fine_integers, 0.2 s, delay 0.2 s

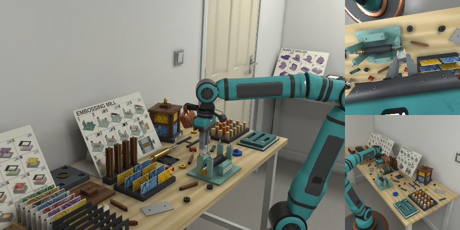R 405 138 161, 0 1 -100, 11 99 1, 20. Base. Camera -57 1508 756, 38 -87 -31, -91 -41 2
40487,13828,16112,1715,31367,200,2040,0,0,0

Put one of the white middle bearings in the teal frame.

40049,12491,13243,3218,31247,5,28,-2,0,0
